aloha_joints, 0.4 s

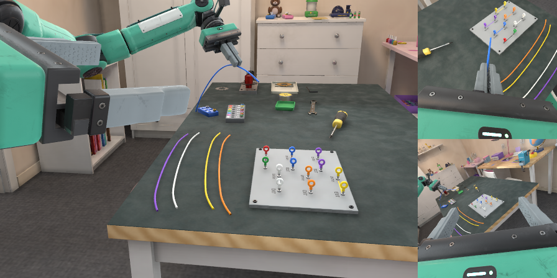R joints 34 25 -20 129 -111 60 5, 525 -40 1064, 41 90 -13, 88 -43 -21, 110. L joints -29 67 59 74 110 -90 105, 415 759 951, 62 -46 -63, -67 -73 -13, 3. Torso joints 540. Camera 691 -323 1121, -30 89 -34, 95 31 -2
[-0.511, 1.176, 1.021, 1.291, 1.922, -1.566, 1.826, 0.03, 0.587, 0.438, -0.345, 2.256, -1.933, 1.048, 0.083, 1.00, 0.540]

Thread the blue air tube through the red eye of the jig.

[-0.368, 1.163, 0.666, 1.238, 2.007, -1.433, 1.645, 0.04, 0.586, 0.438, -0.346, 2.256, -1.933, 1.047, 0.082, 1.00, 0.541]
